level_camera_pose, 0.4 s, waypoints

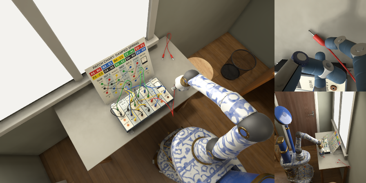R 264 934 411, 1 97 25, -1 25 -97, 26, tips 0 28 102, 15 9 146, -15 9 146. Base. Camera 995, 1 93 37, 100 -1 0
R566734353501597525499525403026t500500500i500500500m500500500 B500500500

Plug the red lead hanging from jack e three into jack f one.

R563747355503597525488526404026
